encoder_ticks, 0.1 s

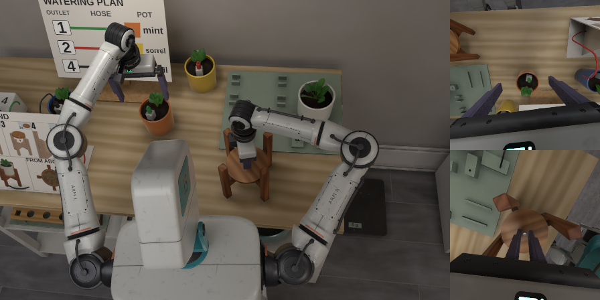R joints 114 36 -101 108 110 -87 -28, 411 -132 130, 0 0 -100, -99 -13 0, 19. L joints 117 15 -103 44 -68 105 -151, 583 176 252, 0 0 -100, 0 100 0, 128. Torso joints 266. Base. Camera -232 -167 1354, 49 7 -87, 1 -100 -8
3347,2458,901,3281,3296,1053,1734,19,3381,2216,878,2550,1279,3243,335,128,266,0,0,2048

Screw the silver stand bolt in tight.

3346,2457,902,3281,3295,1051,1726,19,3381,2216,878,2550,1279,3242,335,128,266,0,0,2048
